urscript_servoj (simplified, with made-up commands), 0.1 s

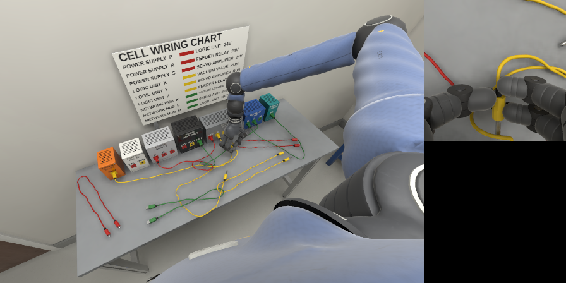R joints 90 57 -118 111 -67 -2 38, 586 -389 53, -15 3 -99, -23 97 6, 3, tips 0 -11 158, 15 11 160, -15 19 159. Torso joints 840. Base. Head -26 52. Camera 124 -41 829, 56 -27 -79, -44 -90 0
servoj([1.5688, 1.0011, -2.0680, 1.9394, -1.1765, -0.0406, 0.6705])
rq_move(249)
set_thumb([0.000, -0.011, 0.158])
set_index([0.015, 0.011, 0.160])
set_middle([-0.015, 0.019, 0.159])
set_torso([0.840])
set_base([0.000, 0.000, 0.0000])
set_head([-0.4511, 0.8993])

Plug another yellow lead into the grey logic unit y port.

servoj([1.5736, 1.0293, -2.1031, 2.0282, -1.1166, -0.1623, 0.5595])
rq_move(255)
set_thumb([0.000, 0.000, 0.151])
set_index([0.015, 0.002, 0.155])
set_middle([-0.015, 0.012, 0.156])
set_base([0.000, 0.000, 0.0002])
set_head([-0.4522, 0.8995])
